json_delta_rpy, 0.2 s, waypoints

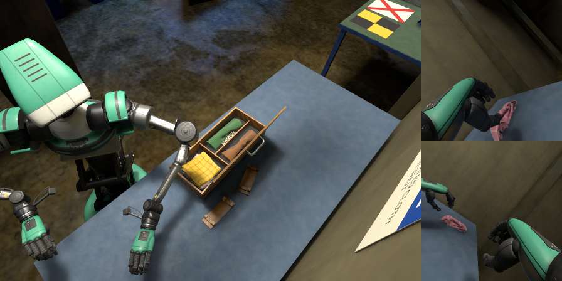R 523 -97 1026, 58 23 -78, 72 30 62, 35, tips 15 22 124, 21 72 126, 4 72 125, -13 72 121, -28 75 110. L 639 177 958, 67 -28 -69, -63 26 -73, 35, tips 15 -21 124, 21 -72 125, 4 -72 125, -12 -72 122, -27 -75 109. Base. Camera 884 379 2069, -55 15 -82, 24 97 2

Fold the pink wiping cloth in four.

{"right": {"position": {"x": 0.1, "y": -0.1, "z": -0.1}, "thumb": {"thumb_x": 0.1, "thumb_y": -0.2, "thumb_z": 0.0}, "index": {"index_x": 0.0, "index_y": 0.1, "index_z": 0.0}, "middle": {"middle_x": 0.0, "middle_y": 0.1, "middle_z": 0.0}, "ring": {"ring_x": 0.0, "ring_y": -0.4, "ring_z": 0.0}, "little": {"little_x": 0.0, "little_y": 0.2, "little_z": 0.0}}, "left": {"position": {"x": 33.2, "y": 21.7, "z": -17.9}, "rotation": {"roll": -0.7, "pitch": -2.4, "yaw": 0.5}, "thumb": {"thumb_x": 0.1, "thumb_y": 0.2, "thumb_z": 0.0}, "middle": {"middle_x": 0.0, "middle_y": -0.6, "middle_z": -0.1}, "little": {"little_x": -0.1, "little_y": -0.1, "little_z": 0.0}}}
